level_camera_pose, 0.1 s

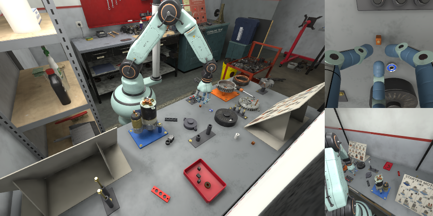R 264 598 782, -1 100 0, 100 1 6, 21, tips 0 -18 147, 16 10 146, -16 9 147. Base. Camera 658, -1 65 76, 100 1 0
R566650446499600500600501506021t500500500i500500500m500500500 B500500500

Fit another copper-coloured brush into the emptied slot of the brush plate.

R566650445500600500600500506021t500499500
